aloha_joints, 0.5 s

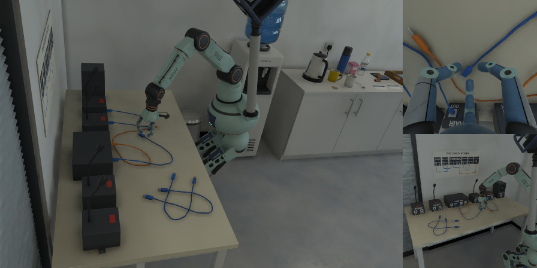R joints -26 36 91 -18 43 -10, 488 218 792, 9 -10 -99, 66 75 -2, 36, tips 0 -26 146, 23 13 146, -23 13 147. Torso joints 190. Base. Camera 838 1740 1821, -34 -77 -54, -94 31 14
[-0.457, 0.634, 1.589, -0.313, 0.742, -0.172, 0.26, 0.000, -0.026, 0.146, 0.023, 0.013, 0.146, -0.023, 0.013, 0.147, 0.190, 0.000, 0.000, 0.000]

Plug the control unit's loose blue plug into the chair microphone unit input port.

[-0.429, 0.671, 1.544, -0.288, 0.739, -0.264, 0.17, 0.000, -0.020, 0.144, 0.015, 0.009, 0.143, -0.014, 0.008, 0.143, 0.190, 0.000, 0.000, 0.000]
